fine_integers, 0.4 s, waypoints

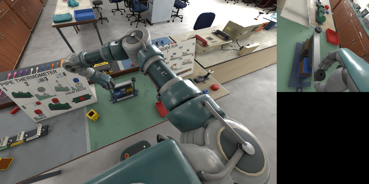R 523 7 169, 0 0 -100, -46 -89 0, 35, tips 15 22 124, 24 72 125, 6 72 125, -10 40 66, -22 39 60. Base. Head -24 57. Camera 118 -28 657, 49 -22 -84, -41 -91 0
52325,720,16898,-30491,7424,-18,3488,1506,2193,12438,2359,7204,12520,583,7157,12544,-985,4049,6589,-2161,3926,5970,0,0,0,-4198,10005

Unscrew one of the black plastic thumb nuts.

52441,610,16821,-23888,20397,12,3503,1519,2177,12440,2357,7209,12518,581,7162,12540,-988,4033,6564,-2136,3909,5924,-30,52,-1,-4195,10003
